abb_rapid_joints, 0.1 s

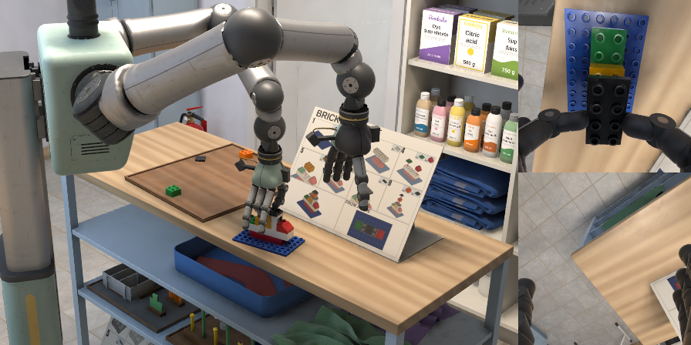R joints 132 39 -134 98 -71 29 51, 550 -303 1142, 0 0 -100, 0 100 0, 126, tips 0 -75 145, 23 74 147, 0 74 147, -23 74 147. L joints 99 9 -117 99 -65 3 40, 479 19 941, 3 3 -100, 75 66 4, 26, tips 0 23 127, 23 -78 145, 0 -21 128, -23 -78 145. Torso joints 822. Base. Camera -65 -1720 1835, 26 88 -39, 96 -28 1
T_ROB_R: MoveAbsJ [132.0,39.4,-134.3,98.0,-71.0,28.8,51.0], vmax, fine, tool0;
T_ROB_R: g_MoveTo 126.1;
T_ROB_R: Set_thumb [0.0,-75.3,145.1];
T_ROB_R: Set_index [23.0,73.6,146.7];
T_ROB_R: Set_middle [0.0,73.6,146.7];
T_ROB_R: Set_ring [-23.0,73.6,146.7];
T_ROB_L: MoveAbsJ [98.5,8.8,-116.7,98.6,-65.4,2.6,40.1], vmax, fine, tool0;
T_ROB_L: g_MoveTo 26.1;
T_ROB_L: Set_thumb [0.0,23.3,126.7];
T_ROB_L: Set_index [23.0,-78.4,144.6];
T_ROB_L: Set_middle [0.0,-20.6,128.5];
T_ROB_L: Set_ring [-23.0,-77.8,145.0];
Set_torso [821.9];
Set_base [0.0,0.0,0.0];

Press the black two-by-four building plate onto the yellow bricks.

T_ROB_R: MoveAbsJ [132.2,39.5,-134.3,98.2,-71.1,28.8,51.0], vmax, fine, tool0;
T_ROB_L: MoveAbsJ [98.5,8.8,-116.6,98.7,-65.5,2.8,40.1], vmax, fine, tool0;
T_ROB_L: g_MoveTo 27.7;
T_ROB_L: Set_thumb [0.0,23.9,126.8];
T_ROB_L: Set_index [23.0,-78.0,144.7];
T_ROB_L: Set_middle [0.0,-21.5,128.5];
T_ROB_L: Set_ring [-23.0,-78.3,145.1];
